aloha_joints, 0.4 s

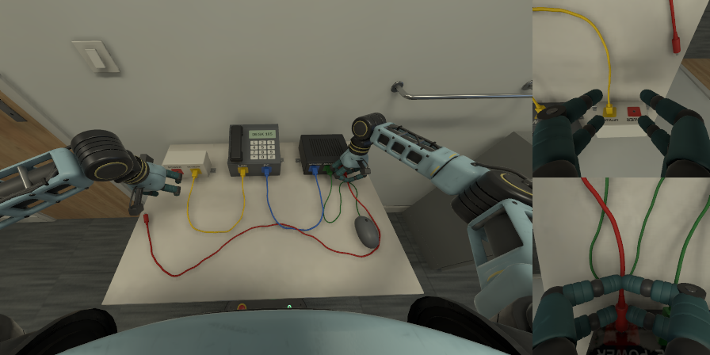R joints 67 47 -76 74 80 -90 -65, 515 -313 29, -15 0 -99, -1 100 0, 0, tips 19 -5 110, 19 7 110, -19 11 107, -19 -11 107. L joints 60 79 -63 134 67 -82 -35, 424 281 141, 34 4 -94, -1 100 4, 43, tips 19 30 131, 19 -30 131, -19 -30 131, -19 30 131. Torso joints 679. Base. Head -2 53. Camera 127 -2 571, 60 -2 -80, -3 -100 0
[1.049, 1.376, -1.098, 2.340, 1.166, -1.438, -0.616, 0.39, 0.019, 0.030, 0.131, 0.019, -0.030, 0.131, -0.019, -0.030, 0.131, -0.019, 0.030, 0.131, 1.170, 0.820, -1.325, 1.283, 1.389, -1.579, -1.143, 0.00, 0.019, -0.005, 0.110, 0.019, 0.007, 0.110, -0.019, 0.011, 0.107, -0.019, -0.011, 0.107, 0.679, 0.000, 0.000, 0.000, -0.030, 0.925]

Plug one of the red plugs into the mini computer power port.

[1.049, 1.371, -1.099, 2.334, 1.165, -1.438, -0.618, 0.39, 0.019, 0.029, 0.131, 0.019, -0.030, 0.131, -0.019, -0.030, 0.131, -0.019, 0.030, 0.131, 1.177, 0.797, -1.325, 1.243, 1.385, -1.579, -1.159, 0.00, 0.019, 0.013, 0.091, 0.019, -0.018, 0.081, -0.019, -0.010, 0.085, -0.019, 0.010, 0.085, 0.679, 0.000, 0.000, 0.000, -0.032, 0.923]
